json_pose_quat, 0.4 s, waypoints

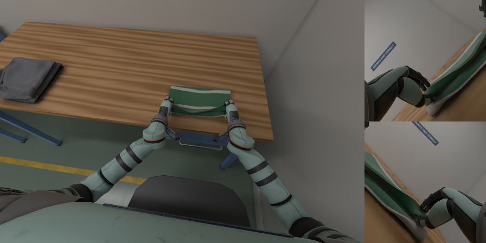R 509 -124 836, 68 8 -73, 72 9 69, 18, tips 13 24 104, 18 54 105, 4 54 105. L 493 124 837, 69 -2 -73, -73 3 -69, 18, tips 13 -24 105, 18 -55 105, 3 -55 105. Base. Head 8 55. Camera 110 10 1384, 49 8 -87, 14 -99 -1
{"right": {"position": [0.509, -0.124, 0.836], "rotation": [0.248, 0.618, 0.694, 0.275], "gripper": 0.018, "thumb": [0.013, 0.024, 0.104], "index": [0.018, 0.054, 0.105], "middle": [0.004, 0.054, 0.105]}, "left": {"position": [0.493, 0.124, 0.837], "rotation": [0.257, -0.645, 0.669, -0.265], "gripper": 0.018, "thumb": [0.013, -0.024, 0.105], "index": [0.018, -0.055, 0.105], "middle": [0.003, -0.055, 0.105]}, "base": [0.000, 0.000, 0.000], "head": [0.140, 0.962]}

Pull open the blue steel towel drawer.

{"right": {"position": [0.474, -0.126, 0.835], "rotation": [0.208, 0.629, 0.710, 0.238], "thumb": [0.013, 0.023, 0.104]}, "left": {"position": [0.459, 0.124, 0.836], "rotation": [0.221, -0.658, 0.683, -0.230], "gripper": 0.019, "index": [0.017, -0.055, 0.105]}}
